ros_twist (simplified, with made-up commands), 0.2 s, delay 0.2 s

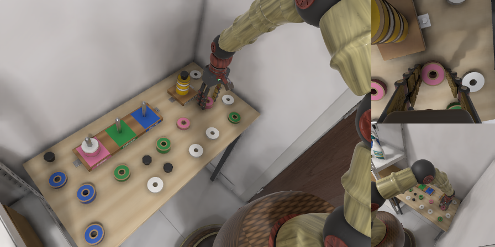R 644 -60 24, -1 0 -100, 19 -98 0, 54. Base. Camera 113 351 793, 48 -30 -82, -37 -92 12

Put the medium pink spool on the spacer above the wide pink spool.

twist: {linear: {x: -0.001, y: 0.028, z: 0.050}, angular: {x: 0.00, y: 0.00, z: 0.00}}
gripper: {position: 0.042}
cmd_vel: {linear: {x: 0.000, y: 0.000}, angular: {z: 0.00}}
